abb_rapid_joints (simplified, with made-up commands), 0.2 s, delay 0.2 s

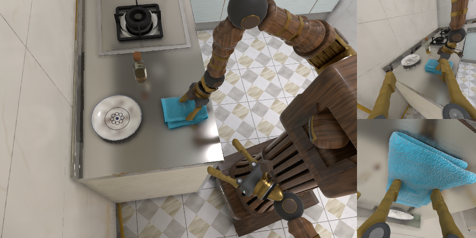R joints 127 13 -11 124 -16 25 2, 428 -338 28, 42 -2 -91, 4 100 0, 70. L joints 79 39 86 126 5 25 74, 432 -61 234, 43 -88 -19, -90 -44 0, 100. Torso joints 357. Camera 649 81 964, -17 -38 -91, -94 35 3
T_ROB_R: MoveAbsJ [126.8,13.5,-10.7,124.1,-16.3,24.8,2.0], v10, fine, tool0;
T_ROB_R: g_MoveTo 69.8;
T_ROB_L: MoveAbsJ [79.2,39.0,86.5,126.1,5.4,24.7,73.7], v10, fine, tool0;
T_ROB_L: g_MoveTo 100.0;
Set_torso [357.3];

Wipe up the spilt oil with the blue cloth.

T_ROB_R: MoveAbsJ [124.8,13.3,-7.6,114.7,-15.8,16.7,3.1], v200, fine, tool0;
T_ROB_R: g_MoveTo 69.9;
T_ROB_L: MoveAbsJ [79.3,38.9,86.4,126.0,5.5,24.7,73.7], v10, fine, tool0;
